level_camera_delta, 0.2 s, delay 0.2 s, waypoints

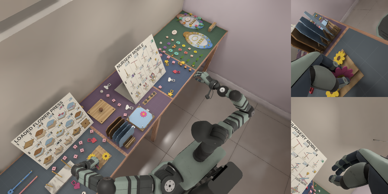R 382 1019 807, -44 71 55, -44 -71 55, 8, tips 12 29 105, 19 50 106, 5 49 105, -8 34 55. L -273 1363 315, 0 100 0, -61 0 -80, 0, tips 13 -30 105, 21 -43 106, 5 -43 106, -8 -35 50. Base. Camera 1407, 4 84 54, 100 -4 0

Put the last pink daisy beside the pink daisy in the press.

R501500501500500500499t500500500i500500500m499499500r500500499 L505490505501500499499t501492498i499503499m500504498r500500500 B500500500
